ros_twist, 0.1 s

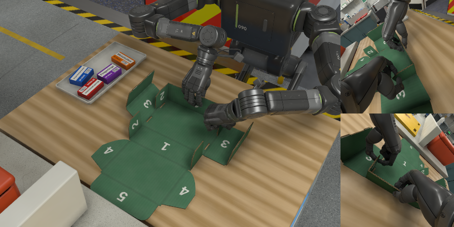R 484 4 51, -6 0 -100, 100 2 -6, 0, tips 14 40 124, 22 52 125, 4 52 123, -12 52 121, -27 52 109. L 540 109 41, -16 -1 -99, -7 100 0, 0, tips 22 -34 106, 19 -52 107, 6 -45 62, -10 -43 56, -22 -42 51. Base. Camera 1329 466 953, -58 -40 -71, -56 83 0

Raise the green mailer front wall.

right_twist: {linear: {x: -0.002, y: 0.004, z: 0.004}, angular: {x: 0.00, y: 0.00, z: 0.00}}
right_gripper: {position: 0.000}
right_thumb: {thumb_x: 0.000, thumb_y: 0.000, thumb_z: 0.000}
right_index: {index_x: 0.000, index_y: 0.000, index_z: 0.000}
right_middle: {middle_x: 0.000, middle_y: 0.000, middle_z: 0.000}
right_ring: {ring_x: 0.000, ring_y: 0.000, ring_z: 0.000}
right_little: {little_x: 0.000, little_y: 0.000, little_z: 0.000}
left_twist: {linear: {x: 0.116, y: 0.001, z: 0.114}, angular: {x: 0.06, y: -0.35, z: 0.05}}
left_gripper: {position: 0.011}
left_thumb: {thumb_x: -0.015, thumb_y: 0.051, thumb_z: -0.005}
left_index: {index_x: -0.009, index_y: -0.072, index_z: 0.000}
left_middle: {middle_x: 0.005, middle_y: 0.015, middle_z: 0.019}
left_ring: {ring_x: 0.005, ring_y: 0.015, ring_z: 0.019}
left_little: {little_x: 0.001, little_y: 0.015, little_z: 0.030}
cmd_vel: {linear: {x: 0.000, y: 0.000}, angular: {z: 0.00}}
